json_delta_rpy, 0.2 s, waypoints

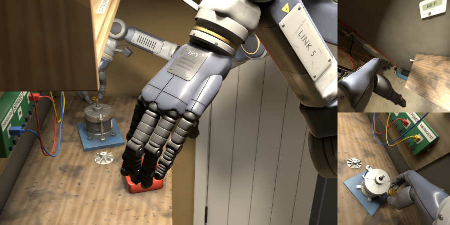R 432 -614 974, -1 0 -100, 99 13 -1, 25, tips 15 27 124, 24 68 125, 6 67 125, -10 40 66, -21 39 59. L 627 278 1352, 4 -8 -100, -93 -36 -1, 96, tips 15 12 123, 21 -106 124, 4 -106 125, -13 -107 122, -28 -104 102. Base. Camera 850 722 1678, -40 -78 -48, -89 46 0

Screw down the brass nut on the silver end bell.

{"right": {"position": {"x": 0.8, "y": 1.7, "z": 0.4}, "rotation": {"roll": 0.4, "pitch": 0.0, "yaw": 23.1}, "grip": 0.19, "thumb": {"thumb_x": -0.1, "thumb_y": 3.3, "thumb_z": 0.0}, "index": {"index_x": 0.3, "index_y": -4.4, "index_z": -0.2}, "middle": {"middle_x": 0.0, "middle_y": -4.9, "middle_z": 0.0}, "ring": {"ring_x": 0.1, "ring_y": 1.0, "ring_z": -0.2}, "little": {"little_x": 0.1, "little_y": 0.0, "little_z": 0.3}}, "left": {"position": {"x": -0.3, "y": -0.3, "z": 0.3}, "rotation": {"roll": -0.1, "pitch": 0.0, "yaw": 0.0}}}
